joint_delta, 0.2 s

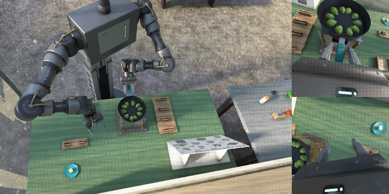R joints 93 59 -125 133 -52 -43 -27, 426 -348 255, 42 0 -91, 0 -100 -1, 70. L joints 60 1 -132 124 -37 -100 -31, 302 -2 175, 67 -39 -64, -51 -86 -1, 45. Torso joints 942. Base. Camera 838 -496 1460, -30 38 -87, 65 75 11

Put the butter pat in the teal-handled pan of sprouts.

R488527504487524504455469 L491518524524513485456500 B500500500
